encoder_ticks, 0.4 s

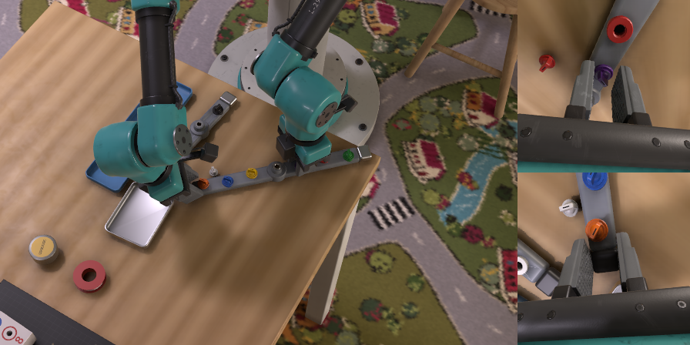R joints -3 70 46 9 74 70, 787 -142 22, -18 46 -87, 93 38 0, 27. L joints -18 59 83 -26 47 163, 713 52 35, 0 0 -100, 81 58 0, 22. Camera 1473 47 1301, -50 -5 -87, -13 99 2
2012,2846,2571,2148,2894,2840,27,1848,2718,2993,1747,2587,3903,22

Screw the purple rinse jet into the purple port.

2012,2846,2571,2148,2894,2839,0,1848,2718,2993,1747,2587,3946,0
